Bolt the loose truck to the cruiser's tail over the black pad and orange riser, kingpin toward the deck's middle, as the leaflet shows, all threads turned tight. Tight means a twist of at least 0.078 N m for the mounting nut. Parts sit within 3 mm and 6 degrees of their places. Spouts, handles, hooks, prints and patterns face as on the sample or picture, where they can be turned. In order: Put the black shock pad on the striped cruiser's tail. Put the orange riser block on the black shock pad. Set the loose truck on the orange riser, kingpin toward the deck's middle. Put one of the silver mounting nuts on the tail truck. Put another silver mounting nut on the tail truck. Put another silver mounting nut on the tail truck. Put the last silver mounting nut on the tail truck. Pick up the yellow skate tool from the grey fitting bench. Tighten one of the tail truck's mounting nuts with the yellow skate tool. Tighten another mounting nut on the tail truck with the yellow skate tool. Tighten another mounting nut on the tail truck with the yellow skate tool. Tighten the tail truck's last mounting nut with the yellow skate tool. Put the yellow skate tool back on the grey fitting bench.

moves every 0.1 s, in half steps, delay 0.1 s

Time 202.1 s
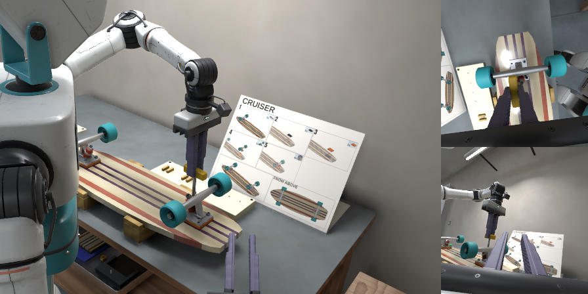C526 R522639430501463593600500499030e449661349 L495642496500600500432500427017e445566551

L500500500500606500500
L500500500500606500500e501514504
L500500500500606500500
L500500500500604500500
L500500500500604500500e503508500
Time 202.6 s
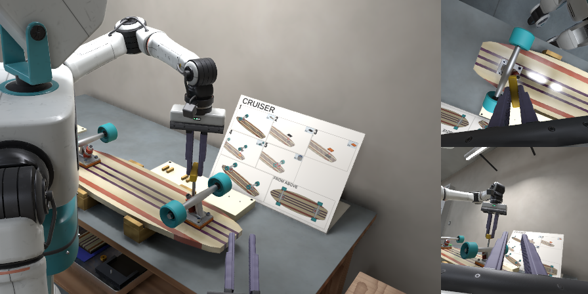C526 R522639430501463593600500499030e449661349 L495642496501600500401501517017e446571553

L500500500501606501500
L500500500501606501500
L500500500500606500500
L500500500500604500500
L500500500500604500500e503508500
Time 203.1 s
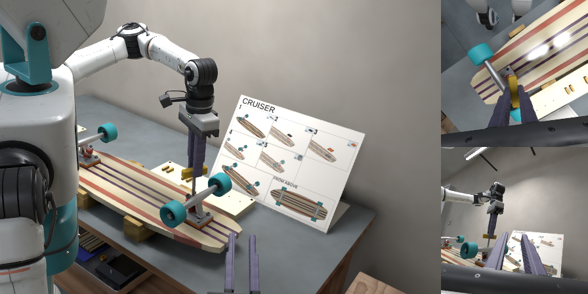C526 R522639430501463593600500499030e449661349 L495642496500600500460500592017e447574553

L500500500500606500500
L500500500500604500500
L500500500500590500500
L500500500500570500500
L500500500500538500500
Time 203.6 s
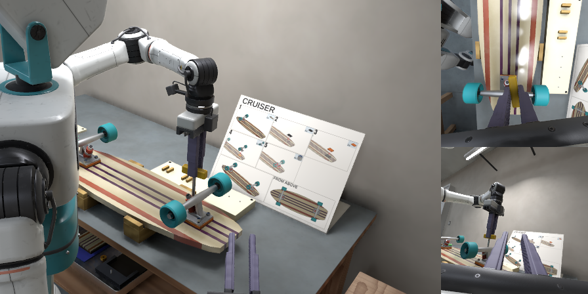C526 R522639430501463593600500499030e449661349 L495642496500600500550500586017e447578554

L500500500500512500500
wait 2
L500500500500500500540
L500500500500500500540
L500500500500500500540
L500500500500500500540
L500500500500500500540
L500500500500500500540
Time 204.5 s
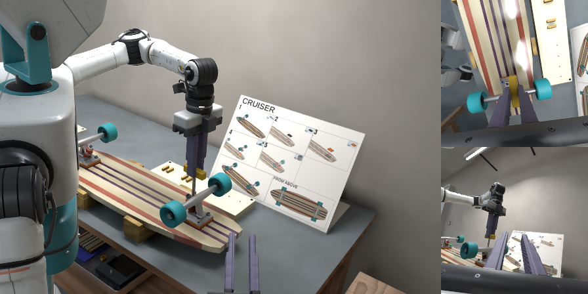C526 R522639430501463593600500499030e449661349 L495642496500600500565500576017e447578554

L500500500500500500540
L500500500500500500535
hold
hold
hold
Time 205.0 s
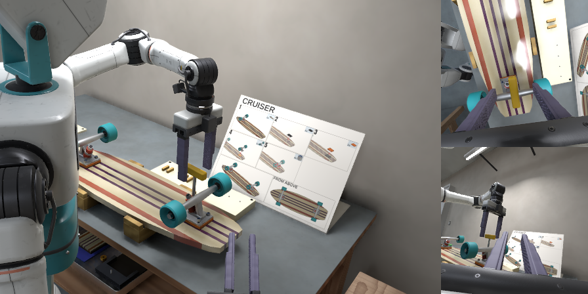C526 R522639430501463593600500499030e449661349 L495642496500600500565500576081e447578554

hold
L500500500500484500500
L500500500500458500500e497490500
L500500500500430500500
L500500500500408500500
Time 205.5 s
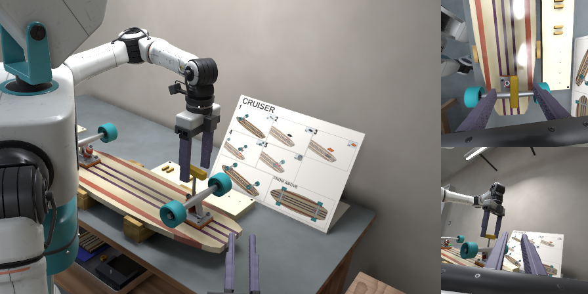C526 R522639430501463593600500499030e449661349 L495642496500600500547500588081e447578554

L500500500500396500500
L500500500500392500500e497484497
L499500499500392500500
L499500499500392500500
L500500500500392500500e499484496
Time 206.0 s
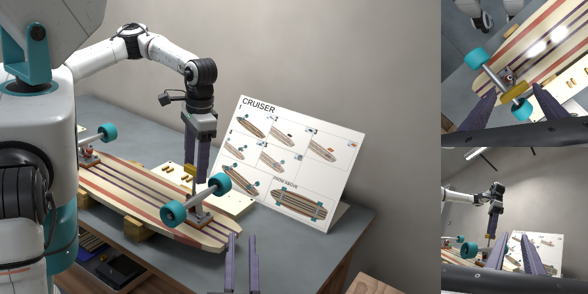C526 R522639430501463593600500499030e449661349 L495642496500600500453500588081e447574553

L500500500499392501500
L500500500499392499500
L500500500500392500500
L500500500500392500500e496482496
L500500500500392500500
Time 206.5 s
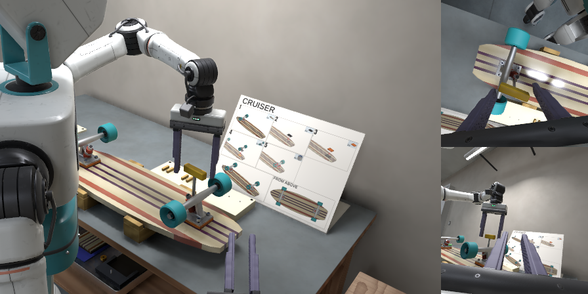C526 R522639430501463593600500499030e449661349 L495642496500600500400500506081e446571552

L500500500499392499500
L501500501499392499500
L500500500500392500500e498480494
L500500500500392500500
L500498500500392500500
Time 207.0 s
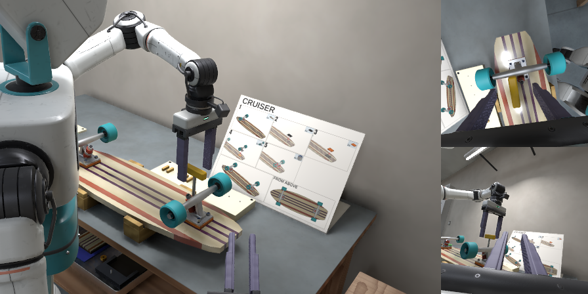C526 R522639430501463593600500499030e449661349 L495642496500600500442500418081e445566551

L500500500500392500500e495480494
L500500500500392500500
L500500500500394500500
L500500500500392500500e495478491
L500500500500392500500
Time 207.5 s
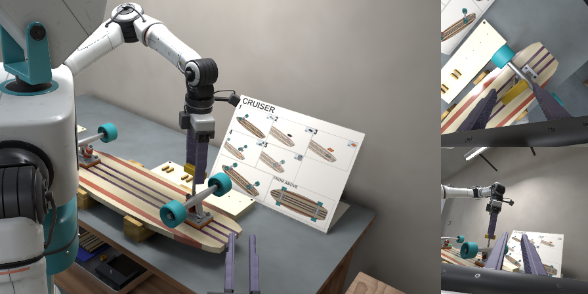C526 R522639430501463593600500499030e449661349 L495642496500600500539500408081e444561549

L500500500500392500500
L501500499500392500500e494474487
L500500500500392500500
L500498500500392500500
L500500500500402500460
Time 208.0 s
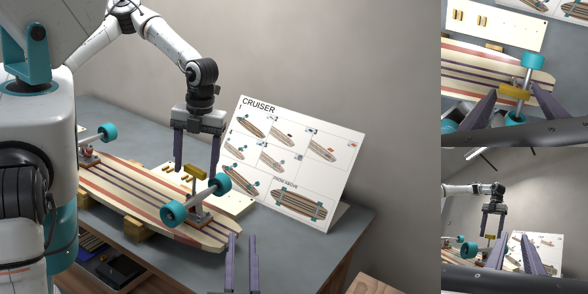C526 R522639430501463593600500499030e449661349 L495642496500600500599500485081e443555546

L500500500500418500460
L500500500500444500460
L500500500500474500500
L500500500500510500460
L500500500500542500460
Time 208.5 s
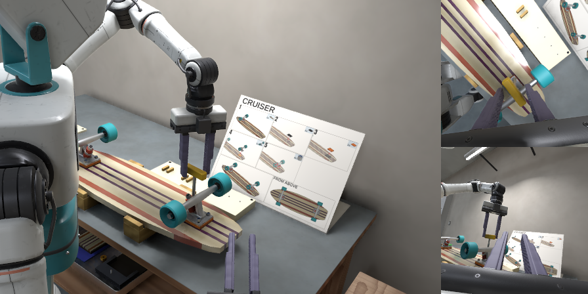C526 R522639430501463593600500499030e449661349 L495642496500600500593500536039e442551543

L500500500500570500469
L500500500500594500500e503518513
L500500500500606500500
L500500500500608500500
L500500500500608500500
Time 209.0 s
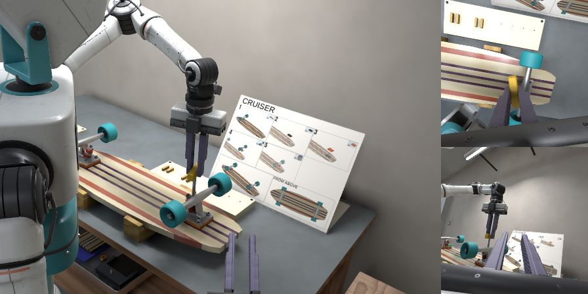C526 R522639430501463593600500499030e449661349 L495642495500600500592500460017e443555546

L500500500500608500500
L500500500500608500500e502518509
L500500500500608500500
L500500500500608500500
L500500500500608500500
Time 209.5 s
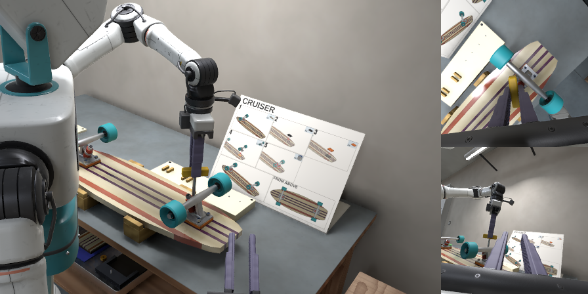C526 R522639430501463593600500499030e449661349 L495642495500600500515500401017e444561549

L500500500500608500500e502516509
L500500500500608500500
L500500500500608500500
L500500500500608500500
L500500500500608500500e501514504
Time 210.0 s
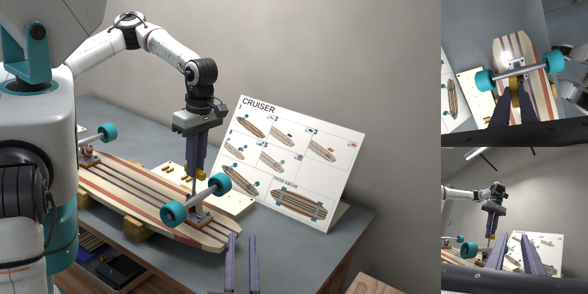C526 R522639430501463593600500499030e449661349 L495642495500600500424500435017e446567551

L500500500500608500500
L500500500500608500500
L500500500500608500500e501512504
L500500500500608500500
L500500500500608500500
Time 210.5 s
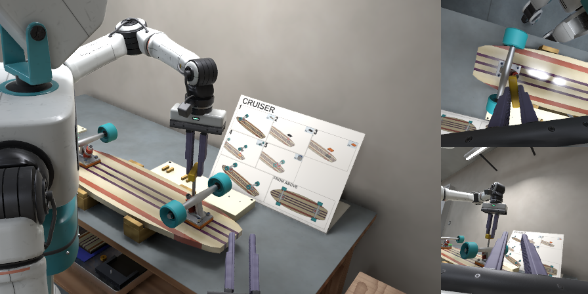C526 R522639430501463593600500499030e449661349 L495642496500600500405500531017e446571552

L500500500500608500500
L500500500500608500500e503510500
L500500500500608500500
L500500500500608500500
L500500500500610500500
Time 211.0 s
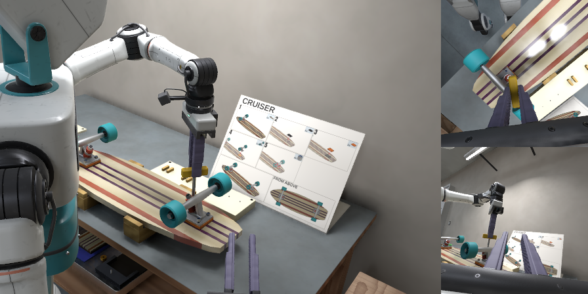C526 R522639430501463593600500499030e449661349 L495642496500600500476500597017e447575553

L500500500500610500500e503508500
L500500500500598500500
L500500500500582500500
L500500500500556500500
L500500500500526500500
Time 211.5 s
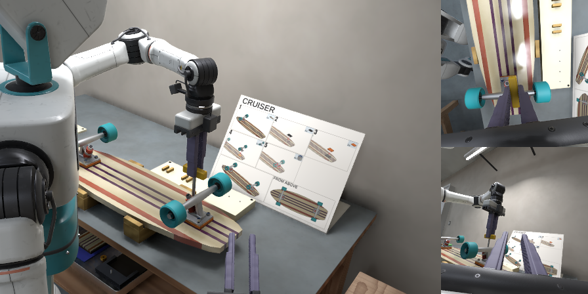C526 R522639430501463593600500499030e449661349 L495642496500600500560500580017e447578554

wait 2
L500500500500500500540
L500500500500500500540
L500500500500500500540
L500500500500500500540
L500500500500500500540
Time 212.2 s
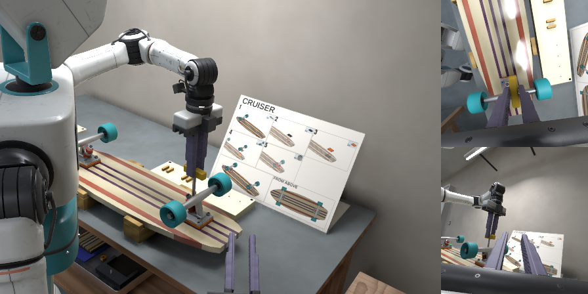C526 R522639430501463593600500499030e449661349 L495642496500600500565500576031e447578554

L500500500500500500528
hold
hold
hold
hold
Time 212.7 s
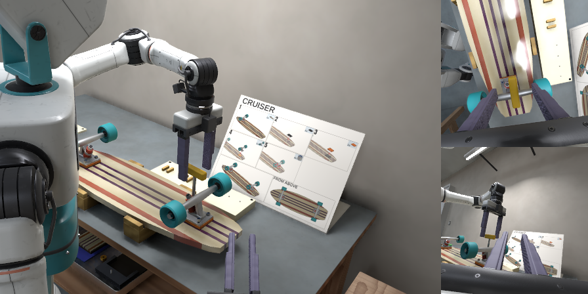C526 R522639430501463593600500499030e449661349 L495642496500600500565500576081e447578554

L500500500500494500500
L500500500500472500500
L500500500500444500500
L499500499500418500500e497488500
L499500499500400500500
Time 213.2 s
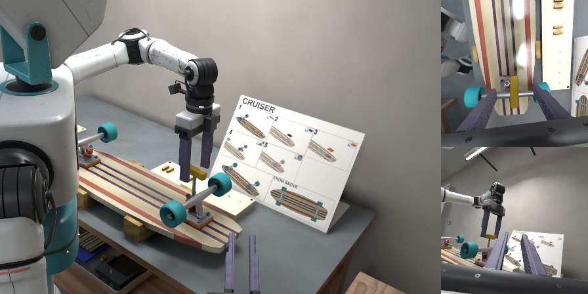C526 R522639430501463593600500499030e449661349 L495642496500600500547500588081e447578554

L500500500500394500500
L500500500500392500500e497484497
L500500500500392500500
L500500500500392500500
L501500499499392499500
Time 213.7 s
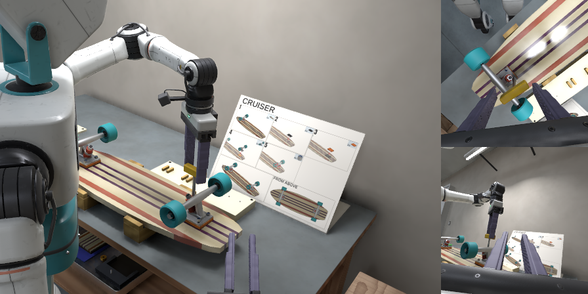C526 R522639430501463593600500499030e449661349 L495642496500600500453500588081e447574553

L500500500499392499500e496484498
L500500500499392501500
L500500500499392501500
L500500500500392500500e496482496
L500498500500392500500
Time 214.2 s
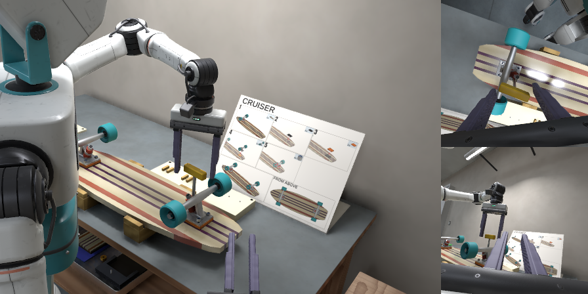C526 R522639430501463593600500499030e449661349 L495642496500600500400500506081e446571552

L500500500500392500500
L501500501500392500500
L500500500499392499500e495480494
L500500500499392499500
L500500500500392500500
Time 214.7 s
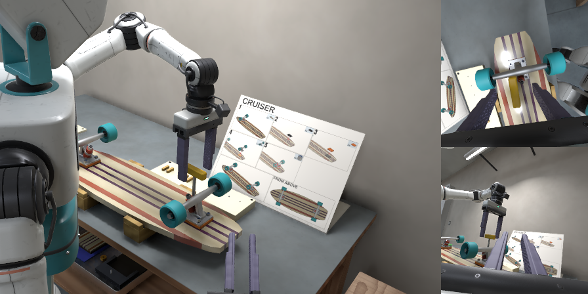C526 R522639430501463593600500499030e449661349 L495642496500600500442500419081e445566551

L500500500500392500500
L500500500500392500500e496476490
L499498499500392500500
L499500499500392500500
L500502500500392500500
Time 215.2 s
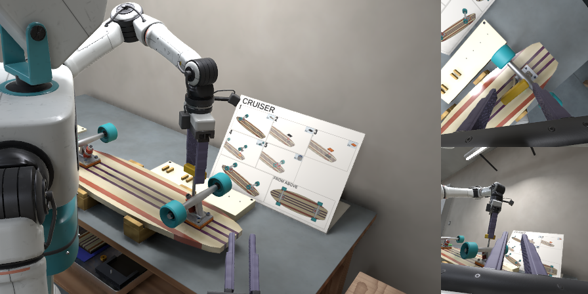C526 R522639430501463593600500499030e449661349 L495642496500600500539500408081e444561549

L500500500500392500500
L500498500500392500500e495472486
L500500500500392500500
L500500500500396500460
L500500500500410500460
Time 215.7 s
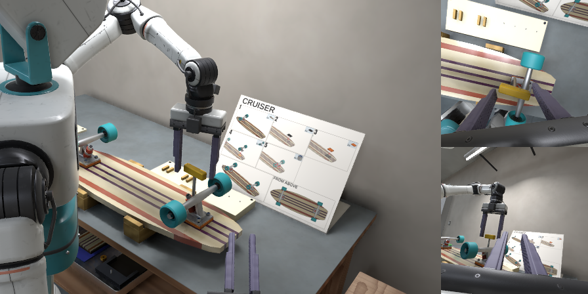C526 R522639430501463593600500499030e449661349 L495642496500600500599500485081e443554546

L501500501500428500460
L500500500500460500500
L500500500500492500460
L500500500500526500460
L500500500500556500500
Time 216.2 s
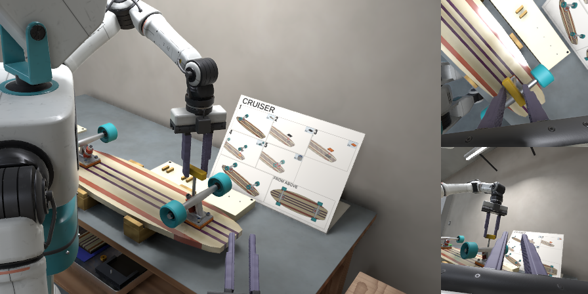C526 R522639430501463593600500499030e449661349 L495642496500600500593500536027e442551544

L500500500500584500500e502516511
L500500500500600500500
L500500500500606500500
L500500500500608500500
L500500500500608500500
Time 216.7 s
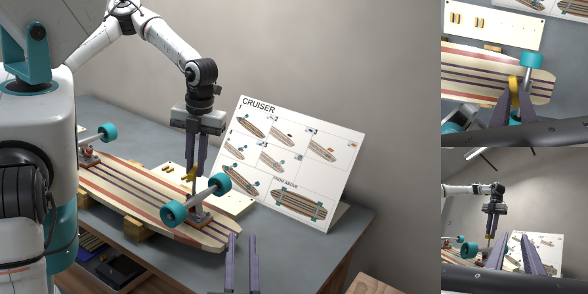C526 R522639430501463593600500499030e449661349 L495642495500600500592500461017e444556547

L500500500500608500500e502518509
L500500500500608500500
L500500500500608500500
L500500500500608500500
L500500500500608500500
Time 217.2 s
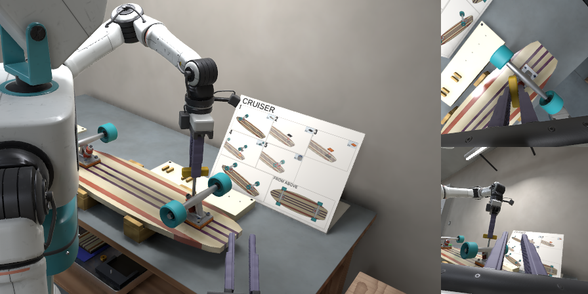C526 R522639430501463593600500499030e449661349 L495642495500600500515500401017e445562550

L500500500500608500500e502514506
L500500500500608500500
L500500500500608500500
L500500500500608500500
L500500500500608500500e501514504
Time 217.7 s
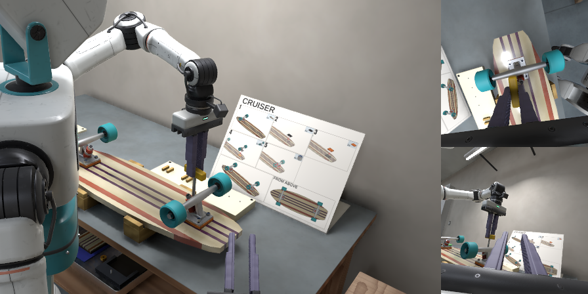C526 R522639430501463593600500499030e449661349 L495642495500600500424500435017e446567552

L500500500500608500500
L500500500500608500500
L500500500500608500500
L500500500500608500500e503512503
L500500500500608500500
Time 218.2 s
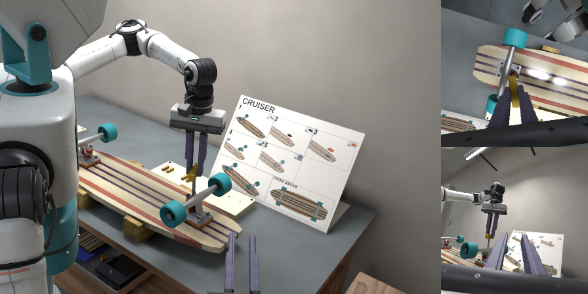C526 R522639430501463593600500499030e449661349 L495642496500600500405500530017e446572553

L501500499500608500500
L501500499501610501500e504508499
L500500500500610500500
L500500500500608500500
L500500500500608500500
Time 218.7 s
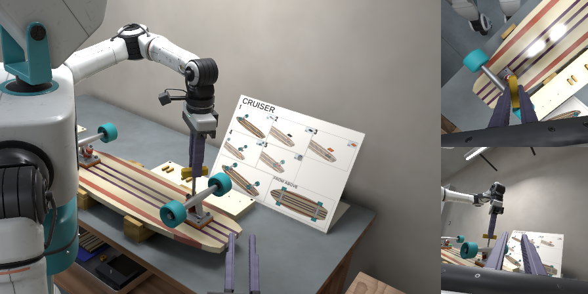C526 R522639430501463593600500499030e449661349 L495642496500600500476500597017e447575553

L500500500500604500500
L500500500500590500500e501502499
L500500500500572500500
L500500500500542500500
hold
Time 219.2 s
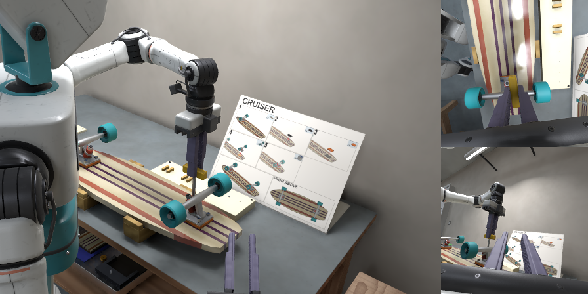C526 R522639430501463593600500499030e449661349 L495642496500600500559500580017e447578554

L500500500500502500500
hold
L500500500500500500540
L500500500500500500540
L500500500500500500540
L500500500500500500540
L500500500500500500540
L500500500500500500540
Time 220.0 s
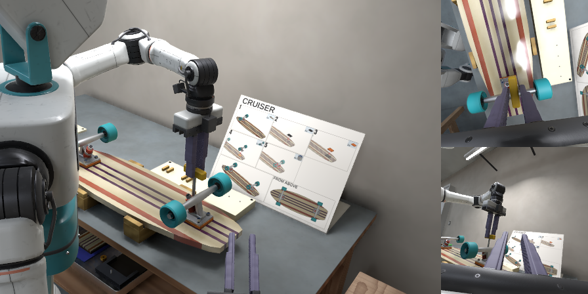C526 R522639430501463593600500499030e449661349 L495642496500600500565500576035e448578554

L500500500500500500524
hold
hold
hold
L500500500500494500500
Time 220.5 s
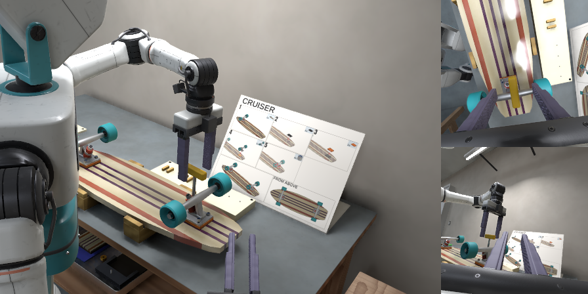C526 R522639430501463593600500499030e449661349 L495642496500600500565500576080e448578554

L500500500500472500500
L500500500500448500500
L500500500500422500500
L500500500500406500500
L500500500500400500500e496488501
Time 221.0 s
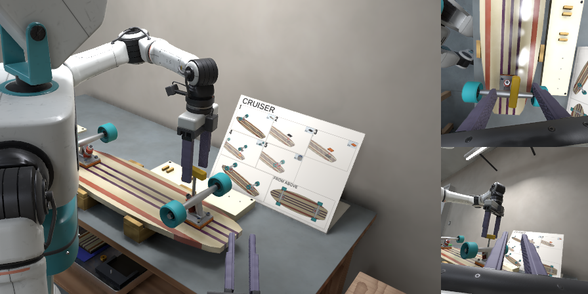C526 R522639430501463593600500499030e449661349 L495642496500600500533500594080e447577553

L499500499500398500500
L499500499500398500500
L500500500500398500500e496484498
L500500500500398500500
L500498500499398499500
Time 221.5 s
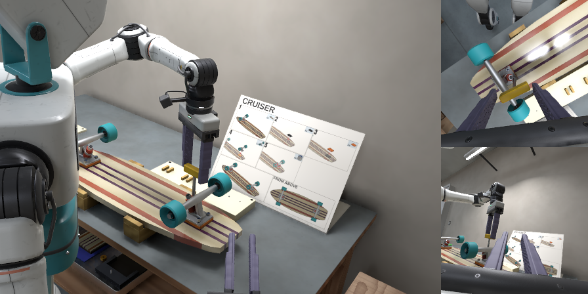C526 R522639430501463593600500499030e449661349 L495642496500600500442500581080e447574553

L500500500499398499500
L500500500500398500500e497484497
L500500500499398501500
L500500500500398500500
L500500500500398500500
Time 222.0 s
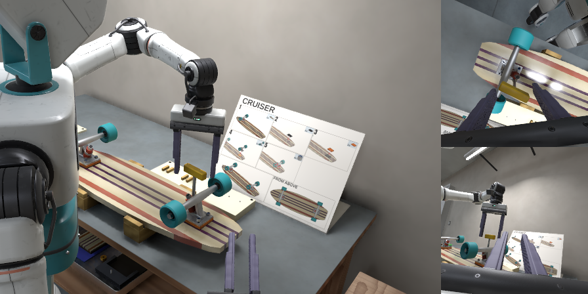C526 R522639430501463593600500499030e449661349 L495642496500600500400500499080e446570552

L500500500500398500500e496480496
L500500500500398500500
L500500500500398500500
L500500500499398499500
L500500500499398499500e495480494
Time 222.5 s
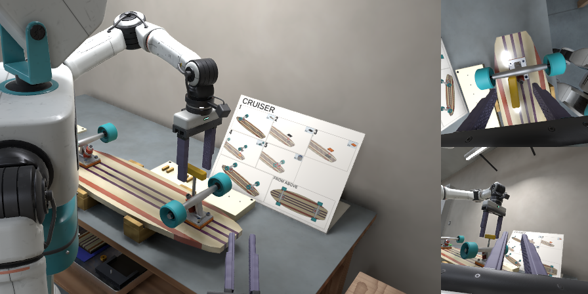C526 R522639430501463593600500499030e449661349 L495642496500600500444500417080e446566551

L500500500500398500500
L500498500500398500500
L500500500500398500500
L500500500500400500500
L501500499500414500500e496478490
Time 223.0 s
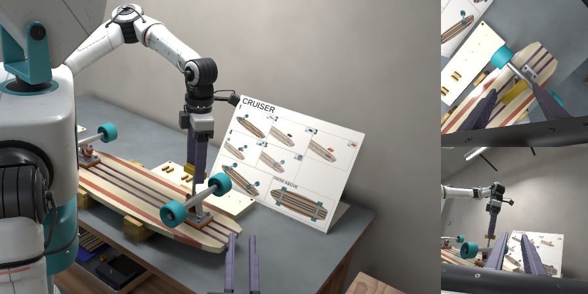C526 R522639430501463593600500499030e449661349 L495642496500600500535500406080e444562550

L500500500500432500500
L500500500500462500500
L500500500500488500500
hold
L500500500500500500460
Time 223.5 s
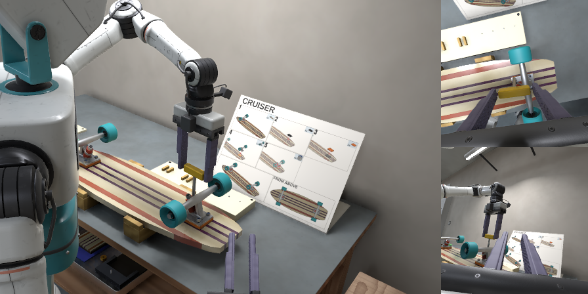C526 R522639430501463593600500499030e449661349 L495642495500600500577500436080e444558548

L500500500500500500460
L500500500500500500460
hold
L500500500500502500490
L500500500500502500490
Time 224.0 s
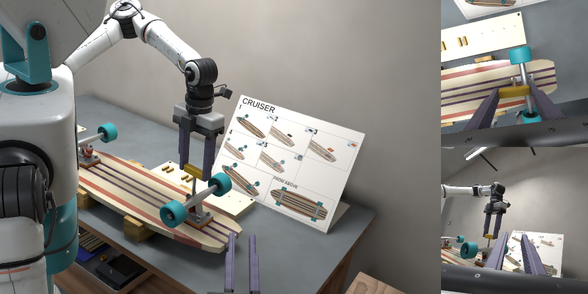C526 R522639430501463593600500499030e449661349 L495642495500600500577500436068e444558548

L500500500500504500490
L500500500500528500500
L500500500500556500500
L500500500500582500500
L500500500500600500500
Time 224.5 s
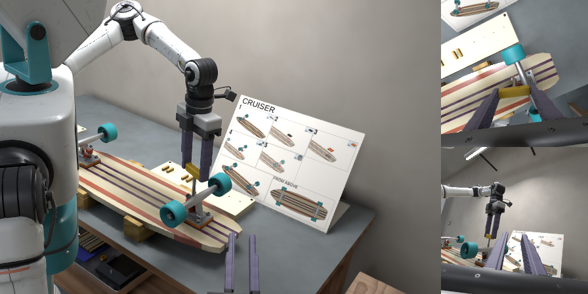C526 R522639430501463593600500499030e449661349 L495642495500600500554500416068e444560549

L500500500500608500500e504516504
L500500500500610500500
L500500500500610500500
L500500500500610500500
L501500501500608500500
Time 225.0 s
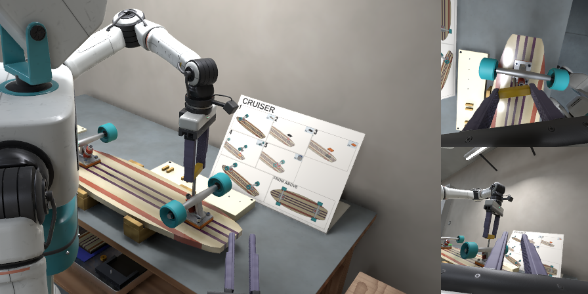C526 R522639430501463593600500499030e449661349 L495642495500600500457500410068e445565551

L500500500500608500500e501512504
L500500500500610500500
L500500500500608500500
L500500500500592500500
L500500500500572500500
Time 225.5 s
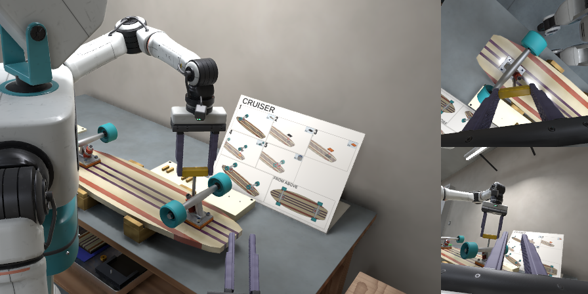C526 R522639430501463593600500499030e449661349 L495642496500600500401500488068e446570552

L500500500500542500500
hold
hold
hold
L500500500500522500500
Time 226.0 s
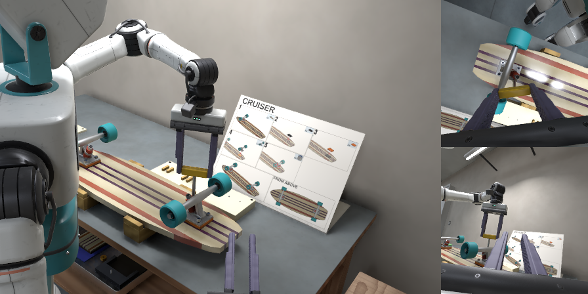C526 R522639430501463593600500499030e449661349 L495642496500600500401500513068e446572553

L500500500500548500500e499498501
L500500500500566500500
L500500500501580499500
L500500500501586499500
L500500500500584500500
